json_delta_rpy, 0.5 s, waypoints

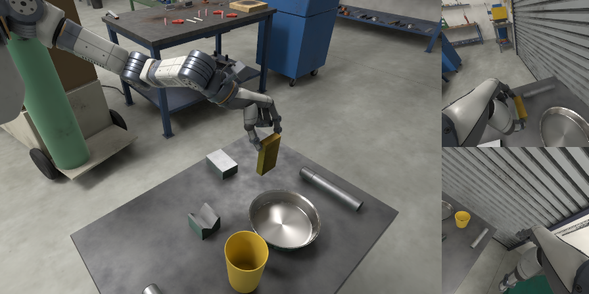R 531 18 385, 0 0 -100, 100 0 0, 96, tips 15 -12 123, 21 106 124, 4 106 125, -13 107 122, -28 104 102. L 551 481 143, 50 1 -87, 1 -100 -1, 29, tips 14 -15 125, 16 -74 125, 6 -45 63, -10 -42 56, -22 -41 51. Camera 854 76 529, -58 50 -64, 66 75 -1

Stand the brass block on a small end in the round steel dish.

{"right": {"position": {"x": -0.6, "y": -0.4, "z": 0.1}, "rotation": {"roll": 0.1, "pitch": 0.0, "yaw": 0.0}}, "left": {"position": {"x": 89.3, "y": -53.5, "z": 1.1}, "rotation": {"roll": 0.2, "pitch": -7.6, "yaw": -0.3}, "grip": 0.14, "thumb": {"thumb_x": 3.7, "thumb_y": -24.1, "thumb_z": -4.4}, "index": {"index_x": 2.7, "index_y": 23.8, "index_z": -6.2}, "middle": {"middle_x": 0.0, "middle_y": 0.0, "middle_z": -0.1}, "ring": {"ring_x": -0.2, "ring_y": -0.2, "ring_z": -0.2}, "little": {"little_x": 0.6, "little_y": 0.4, "little_z": 0.4}}}
